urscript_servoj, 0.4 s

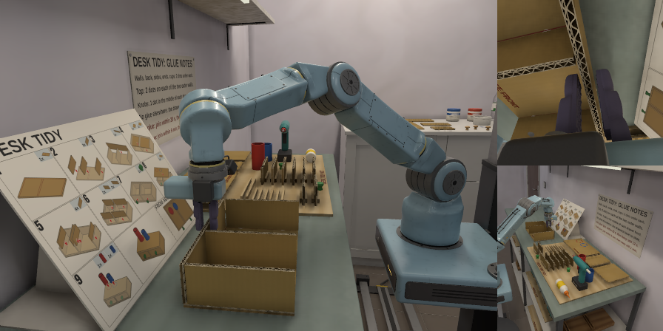R joints -27 49 26 57 -47 93 -70, 565 403 933, 0 0 -100, 100 3 0, 15. Torso joints 404. Base. Camera 381 976 1205, 18 -95 -26, -98 -18 -3
servoj([-0.4779, 0.8495, 0.4473, 0.9962, -0.8224, 1.6209, -1.2282])
rq_move(202)
set_torso([0.404])
set_base([0.000, 0.000, 0.0000])

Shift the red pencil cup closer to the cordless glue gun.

servoj([-0.3996, 0.7754, 0.4895, 1.0523, -0.8394, 1.6558, -1.3004])
set_torso([0.403])
